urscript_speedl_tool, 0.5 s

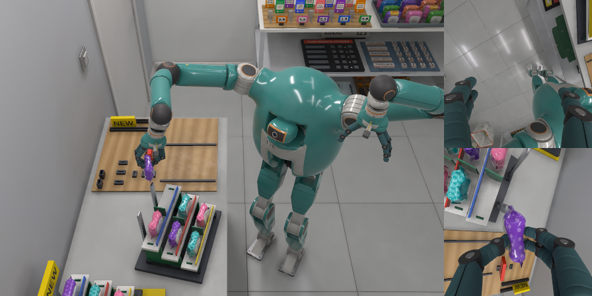R -289 1224 1085, -31 95 -8, -92 -32 -22, 17, tips 0 -18 145, 12 16 146, -12 16 146. L 432 1020 964, 0 100 0, -86 0 51, 126, tips 0 75 145, 12 -74 147, -12 -74 147. Base. Camera 1543, -1 73 69, 100 1 0

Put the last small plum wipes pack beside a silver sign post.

speedl(in_tool([0.124, -0.096, 0.021, 0.08, -0.26, 0.80]), a=5) # right
rq_move(229) # right
set_thumb([0.000, 0.000, 0.000]) # right
set_index([0.000, 0.000, 0.000]) # right
set_middle([0.000, 0.000, 0.000]) # right
speedl(in_tool([0.000, 0.000, 0.000, 0.00, 0.00, 0.00]), a=5) # left
rq_move(0) # left
set_thumb([0.000, 0.000, 0.000]) # left
set_index([0.000, 0.000, 0.000]) # left
set_middle([0.000, 0.000, 0.000]) # left
set_base([0.000, 0.000, 0.000])
